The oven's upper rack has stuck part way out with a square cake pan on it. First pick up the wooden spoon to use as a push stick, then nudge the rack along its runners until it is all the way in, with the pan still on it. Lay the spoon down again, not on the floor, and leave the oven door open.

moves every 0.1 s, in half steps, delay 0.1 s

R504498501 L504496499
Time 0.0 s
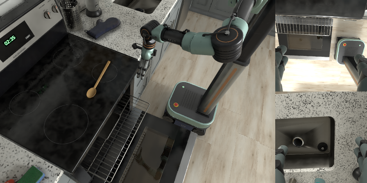C556 R537668613500600500458500409126t500425646i512574647m488574647e607632581 L524692418500600500542500591126t500575645i512426647m488426647e585609373

hold
hold
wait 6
L502496499500502500500t500499500i500501500m500501500
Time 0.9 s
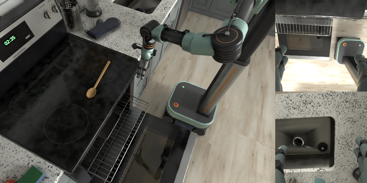C556 R537668613500600500458500409126t500425646i512574647m488574647e607632581 L524692418500600500542500591126t500575645i512426647m488426647e585609373

R504496501 L490490497501510502500t500491500i500509500m500509500
R502494501501500502500 L473482494501518504500t500488500i500512500m500512500
R501490502503500505500 L454474493501528504500t500489500i500511500m500511500
R499488502502500507500 L445470494501536504500t500491500i500511500m500511500
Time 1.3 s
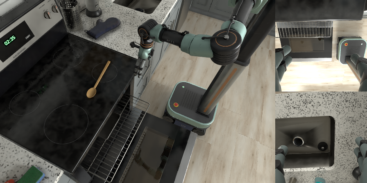C556 R537668613499600501458500409126t500425646i512574647m488574647e607632581 L519689418499600501551500586113t500566646i512436647m488436647e586613374

R499482504503500509500 L440470497501538504500t500493500i500511500m500511500
R499478504503500509500 L437470500501538504500t500494500i500511500m500511500
R499474504505500512500 L434468504501540504500t500494500i500511500m500511500
R499472504506500514500 L434466504501540504500t500494499i500511497m500511497
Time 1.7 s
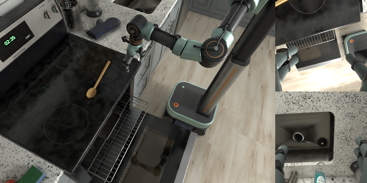C556 R536664614493600503458500409126t500425646i512574647m488574647e608634581 L505683417497600503573500569092t500557646i512448647m488448647e582629383

R501470502506500514500 L438466505499538502500t500493499i500511493m500511493
R502466501506500514500 L438464507499538502500t500492500i500512488m500512488
R502462501506500514500 L439462509499540502500t500491497i500512486m500512486
R504462501508500517500 L439462509498540501500t500491494i500511490m500511490
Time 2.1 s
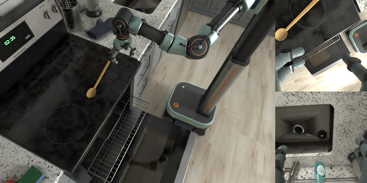C556 R535657614482598508458500409126t500425646i512574647m488574647e610637580 L491677418497600505589500546068t500549645i512464638m488464638e571636398

R506464500508500517500 L440460512498538501500t500491491i500510495m500510495
R506466500506500514500 L444458515498538501500t500489488i500503498m500503498
R508464500506500514500 L445456517498540501500t500489489i500505499m500505499
R509466498506500514500 L446456520496540501500t500491493i500503500m500503500
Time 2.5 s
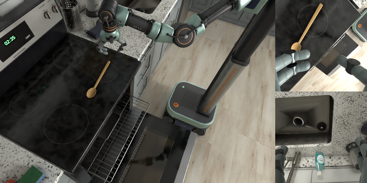C556 R535650614471595514458500409126t500425646i512574647m488574647e611640579 L478669421499600505598500518045t500535635i512473631m488473631e557632413

R509470498505500512500 L452454521495538503500t500493497
R509474498503500509500 L457454525495538503500t500496500i500500501m500500501
R511478499503500509500 L460452530493540502500t500502503i500504499m500504499
R509482498504500507500 L465454534491536502500t500498500i500501500m500501500
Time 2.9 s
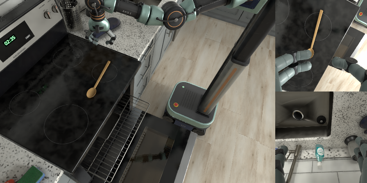C556 R536644614463591517458500409126t500425646i512574647m488574647e613642578 L467660426500600503599501489035t500527630i512476631m488476631e546619427

R506488500503500505500 L476462531494530500500
R506492500 L489470524496522501500i500499500m500499500
R506496500499500502500 L499482512496512501500
R504496499 Li500499500m500499500
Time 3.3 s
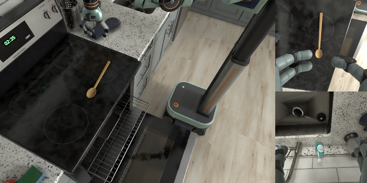C556 R537642614460590519458500409126t500425646i512574647m488574647e613643578 L461653431500600499595500470032t500526630i512477631m488477631e541604436

hold
hold
hold
hold
hold
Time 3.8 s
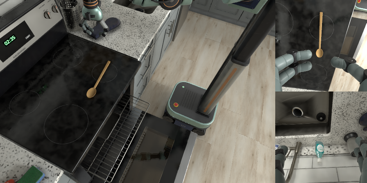C556 R537642613460590519458500409126t500425646i512574647m488574647e614643578 L461652431500600498595499469032t500525630i512476631m488476631e541602437

R506498502
R506496502
hold
hold
hold
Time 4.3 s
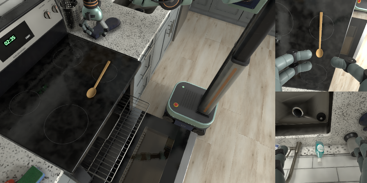C556 R537641613460590519458500409126t500425646i512574647m488574647e614643578 L461652431500600498595499469032t500525630i512476631m488476631e541602437

R504502501 L508500502
R504508501e500508500 L508506502e499508502
R504516501e498516501 L508514502e499516502
R504524501e498524501 L506524500e499522502
R504532501e498532501 L506532500e499528502
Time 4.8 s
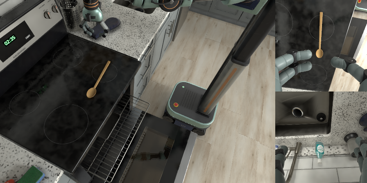C556 R537643614460590519458500409126t500425646i512574647m488574647e614645578 L461655431500600498595500469032t500525629i512476631m488476631e541605437

R504542501e500540500 L506540502e499538502
R504548501e501544498 L508546502e499542502
R504552501e502546499 L508550502e499542502
R504548501e501544498 L506546500e499540502
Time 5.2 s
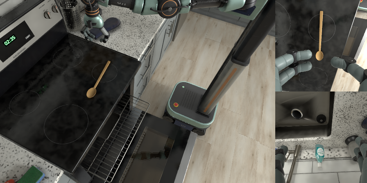C556 R537652614460590519458500409126t500425646i512574647m488574647e614654578 L461664431500600498595500469032t500525630i512476631m488476631e541613437

R504542501e498542499 L506540502e499538502
R502540501e498542499 L506540502e499540502
R502542501e498542499 L508542502e499540502
R504544501e498542499 L508542500e499540502
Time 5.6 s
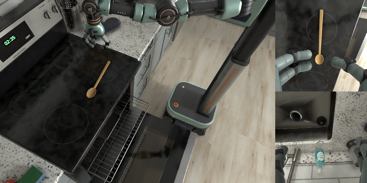C556 R537662614460590519458500409126t500425646i512574647m488574647e614664578 L461674431500600498595500469032t500525629i512476631m488476631e541623437

R504540501e498540499 L506536500e499536502
R504540499e498542499 L506540500e499538502
R502542499e498542499 L506542502e499540502
R502544501e498544499 L506544502e499542502
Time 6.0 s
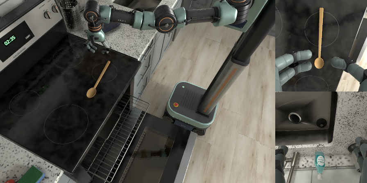C556 R537672614460590519458500409126t500425646i512574647m488574647e614673578 L461683431500600498595500469032t500525630i512476631m488476631e541632437

R504544501e500544500 L506542502e499542502
R504544501e500542500 L506542502e499542502
R504542501e498542499 L508540500e499540502
R502540501e498540501 L506538500e499538502
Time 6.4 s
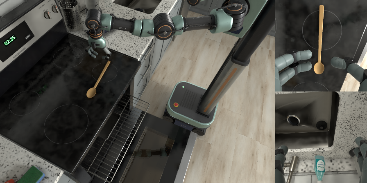C556 R537682613460590519458500409126t500425646i512574647m488574647e614683578 L461693431500600498595500469032t500525630i512476631m488476631e541642437

R504542501e498542501 L506540500e499540502
R504546501e500544500 L506544502e499542502
R502542501e500542500 L506542502e499540502
R502542501e498542499 L506542502e499540502
